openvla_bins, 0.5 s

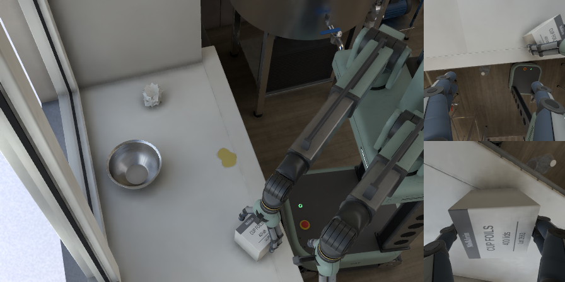R 141 277 1573, -16 63 76, 71 61 -36, 116, tips 0 -67 146, 12 66 147, -12 66 147. L 271 332 1319, -1 52 85, -13 -85 52, 126, tips 0 75 145, 12 -74 147, -12 -74 147. Camera 2535, 0 -52 -85

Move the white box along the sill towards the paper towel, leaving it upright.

128 128 128 128 128 128 168 128 129 128 128 123 128 128 123 128 128 128 128 128 128 128 255 128 128 128 128 128 128 128 128 128
